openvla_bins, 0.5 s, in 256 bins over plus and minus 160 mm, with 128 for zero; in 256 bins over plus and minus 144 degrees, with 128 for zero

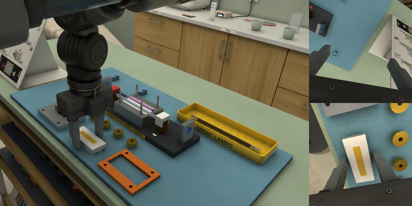R -153 78 632, -7 88 48, 70 -30 65, 50. L -270 -261 778, -7 88 48, -87 -29 40, 110. Camera 1258, 7 -88 -48

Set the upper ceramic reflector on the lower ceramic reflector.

127 129 128 128 128 128 70 128 128 128 128 128 128 255
